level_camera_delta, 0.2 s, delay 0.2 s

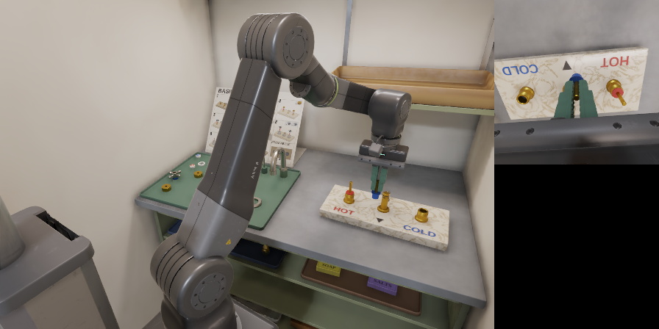R 329 467 718, 0 100 0, -86 0 51, 7. Camera 609, -3 47 88, 100 6 0

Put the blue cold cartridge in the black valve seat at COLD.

R597517491500500499493
